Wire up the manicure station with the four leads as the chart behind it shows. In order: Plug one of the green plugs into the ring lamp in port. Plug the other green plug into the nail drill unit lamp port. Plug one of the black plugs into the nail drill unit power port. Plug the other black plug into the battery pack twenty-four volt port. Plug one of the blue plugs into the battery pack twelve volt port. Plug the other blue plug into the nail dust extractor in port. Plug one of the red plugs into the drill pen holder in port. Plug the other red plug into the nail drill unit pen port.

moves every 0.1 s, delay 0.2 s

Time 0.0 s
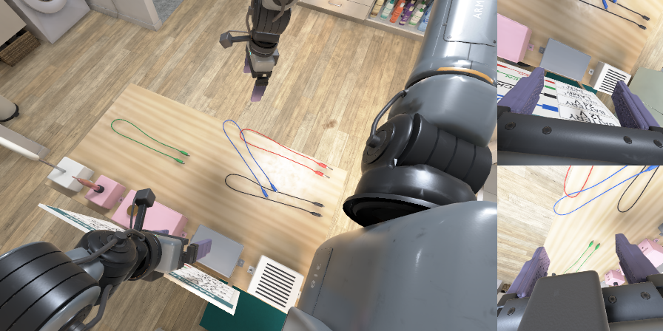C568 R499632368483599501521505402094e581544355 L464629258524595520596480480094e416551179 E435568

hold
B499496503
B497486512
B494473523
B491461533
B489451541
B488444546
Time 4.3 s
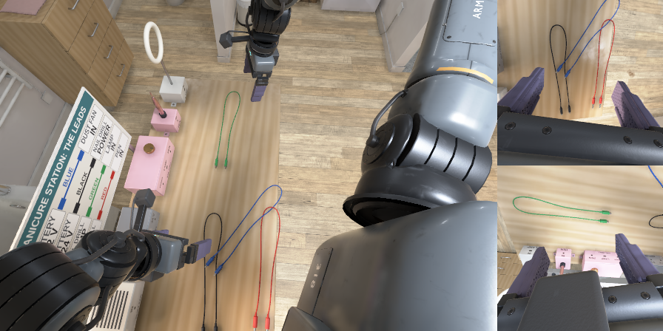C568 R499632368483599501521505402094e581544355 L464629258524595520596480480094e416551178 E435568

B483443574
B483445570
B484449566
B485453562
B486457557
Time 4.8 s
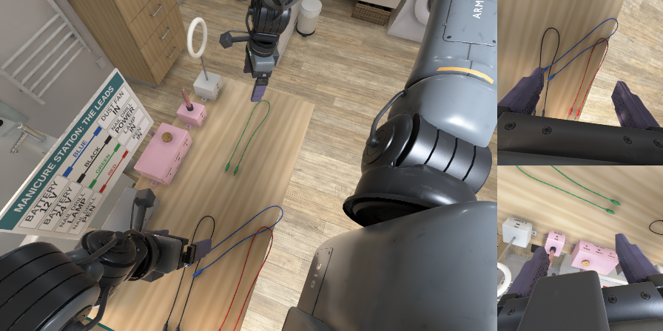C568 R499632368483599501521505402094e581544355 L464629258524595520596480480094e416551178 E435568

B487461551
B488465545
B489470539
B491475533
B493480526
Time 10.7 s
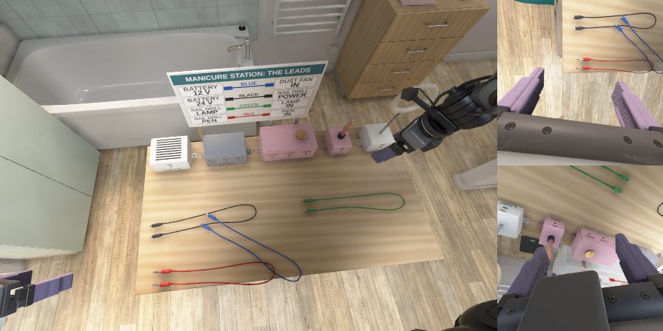C566 R593642325482598511418491444094e643552259 L396629244521595524598480496094e370566155 E481566

R491531495490533509500e502520502
R489533494489534509500e500521504 Le499502501
R487535493488535508500
R485535492486535508500
R483534491486534507500
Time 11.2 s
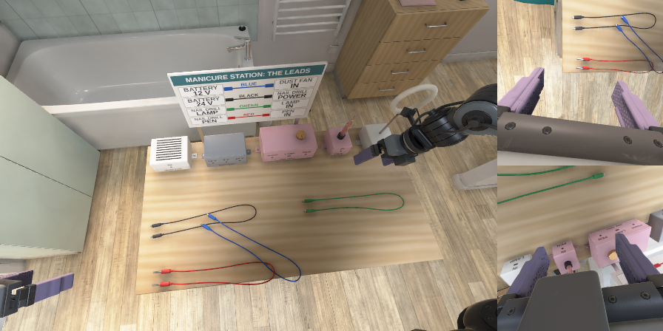C566 R588660323471595507405471505094e644564260 L396629244521595524598480496094e370567155 E481566

R482534490485534506500
R482533490485533505500e495520508
R482531491486531504500e494517508
R481529491485530504500e493516509
R482528488486527503500e493516508
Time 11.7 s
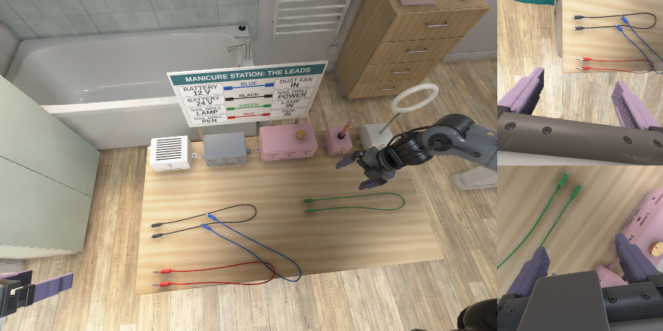C566 R578679318462593502437473572094e641576264 L396629244521595524598480496094e370567155 E481566

R485523491488524502500e493513508
R487521491488521501500e493511508
R488518493490519501500e493511508
R489515494492516500500e495509505
R492512494493512500500e496506504
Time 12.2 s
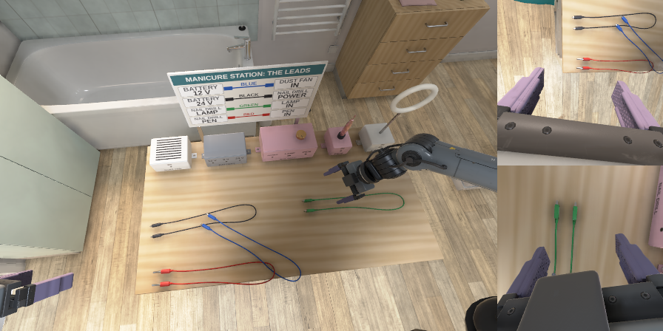C566 R570692313459591498473490596094e637584269 L396629244521595524598480496094e370567155 E481566

R494508497495508500500e496503505
R497505498497505500500
R499502499499503500500
hold
hold
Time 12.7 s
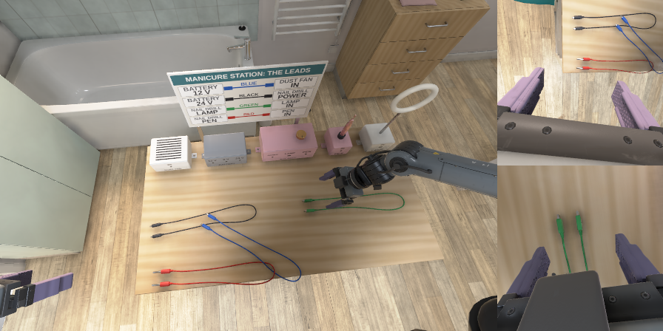C566 R566697310458591496491500600094e635586271 L396629244521595524598480496094e370567155 E481566

hold
R495510499500500500460
R491519499500500500460
R489521499500500500460
R492518500
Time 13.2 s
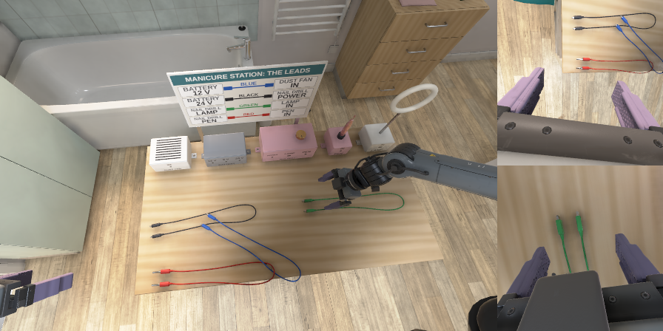C566 R564702310458591496491500600089e634589272 L396629244520595524598480496094e370567155 E481566

R496511500500500500460
R498503499500499500467
hold
R500500500500500500500
hold
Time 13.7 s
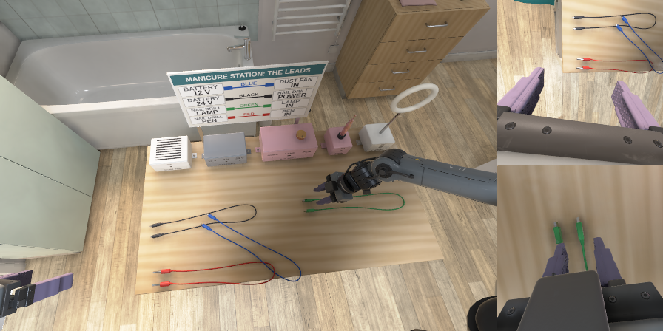C566 R562706310458591496490500600034e631593273 L396629244521595524598480496094e370567155 E481566

hold
R494508504
R489516507
R488517505
R492515502
R494514500
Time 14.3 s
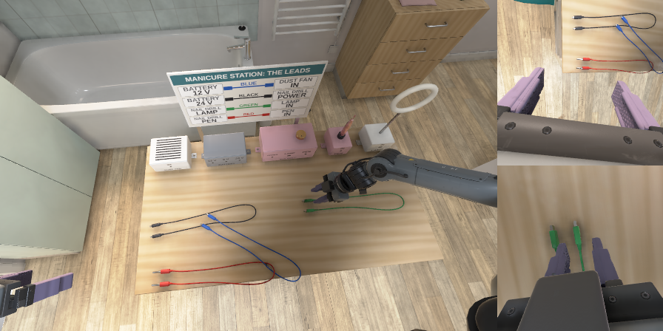C566 R558711312458591496490500600034e627598275 L396629244520595524598480496094e370567155 E481566

R494512500
R495507501
R498501503
R499497505
R499495506
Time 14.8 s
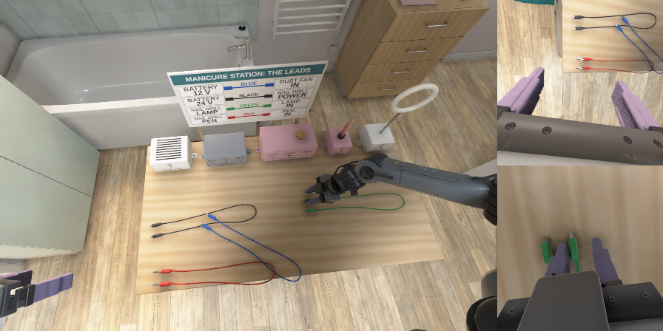C566 R556716312458591496490500600034e624602277 L396629244521595524598480496094e370567155 E481566

R499496506
R500497506
R499499507
R499501508
R499503507
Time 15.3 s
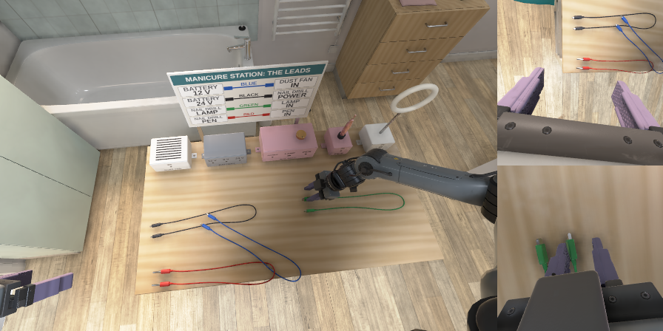C566 R555714315458591496490500600034e623601278 L396629244521595524598480496094e370567155 E481566

R500503506
R500502503
hold
R502498496
R504496491
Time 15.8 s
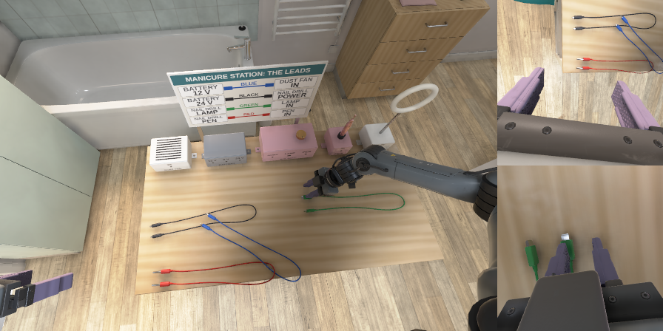C566 R555716318458591496490500600034e621603279 L396629244521595524598480496094e370567155 E481566

R505497489
R505498490
R503499494
hold
hold
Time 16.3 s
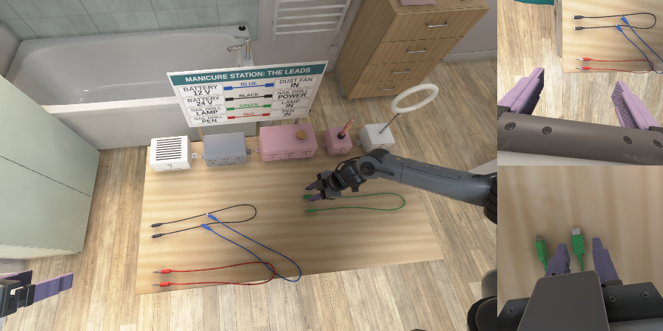C566 R557714314458591496490500600034e625600276 L396629244521595524598480496094e370567155 E481566

R497507500500501500500
R495513500500502500500
R496512500
R498508501
R500505501
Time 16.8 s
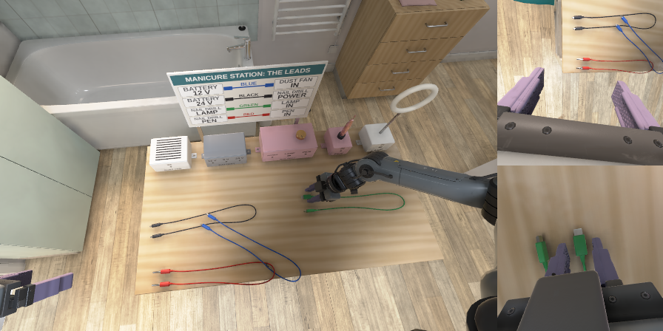C566 R556718314458591497492500600034e623603277 L396629244521595524598480496094e370567155 E481566

R500504500500500500466
hold
hold
hold
hold
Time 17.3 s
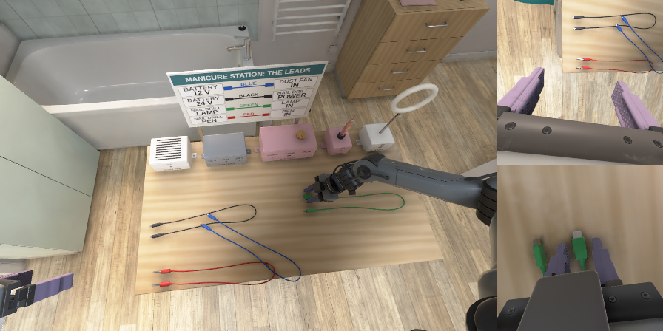C566 R556718314458591497492500600022e623604277 L396629244521595524598480496094e370567155 E481566

hold
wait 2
R501488501
R502472503500501500500
R506461509500503500500
R509461514500506500500
